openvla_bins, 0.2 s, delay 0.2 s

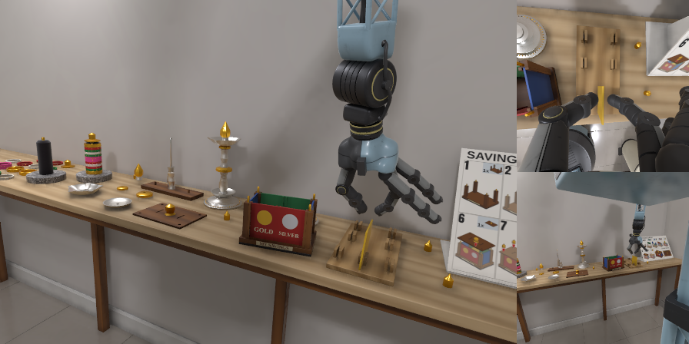R 246 74 708, 22 84 49, 87 6 -48, 15, tips 0 -20 176, 30 125 156, 0 18 178, -30 123 158. Base. Camera 363, 6 -97 -23

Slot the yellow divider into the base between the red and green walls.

129 141 130 128 128 128 26 128 128 128 128 128 128 128 128 128 128 128 128 128 128 128
